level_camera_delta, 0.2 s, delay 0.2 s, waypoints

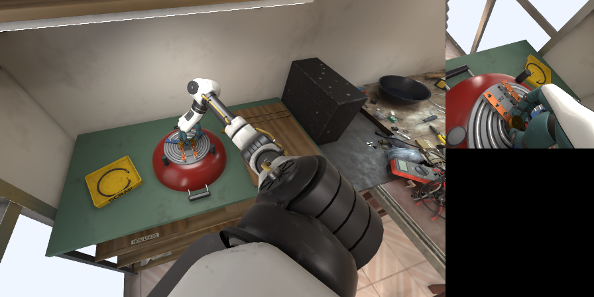R -130 590 523, 1 100 0, -84 1 -54, 18, tips 14 30 124, 24 63 126, 6 63 124, -10 40 63, -21 39 57. Base. Head -51 51. Camera 732, 0 78 63, 100 0 0

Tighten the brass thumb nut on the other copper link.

R500500498500593500485t502512497i499494498m499494498r500500497l500500497 B500500500
